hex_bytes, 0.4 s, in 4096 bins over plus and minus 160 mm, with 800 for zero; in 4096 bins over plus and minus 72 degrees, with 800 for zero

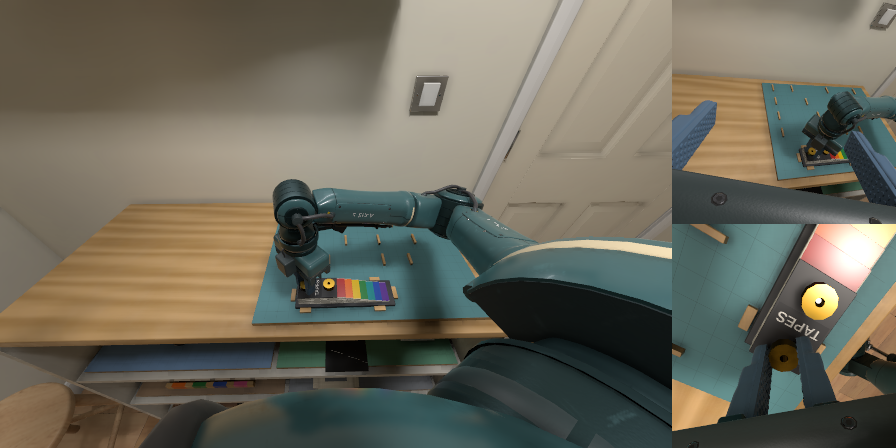R -65 407 286, 0 100 1, 70 1 -72, 22. L -276 44 117, 25 41 88, 97 -3 -26, 110. Base. Head -31 40. Camera 466, 0 64 77, 100 0 0

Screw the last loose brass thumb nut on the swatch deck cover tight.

800800800800800800A8D800800800800800800000800800800800800
